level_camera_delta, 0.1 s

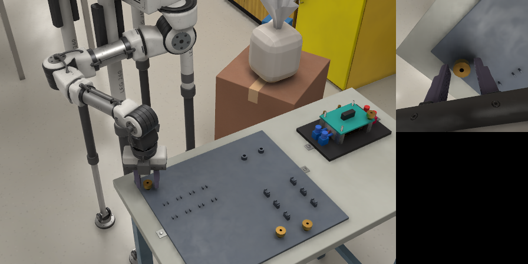R -143 1015 935, 0 100 0, 100 0 -1, 38. Base. Camera 1038, 0 66 75, 100 0 0

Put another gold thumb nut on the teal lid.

R500499500500501500462 B500500500
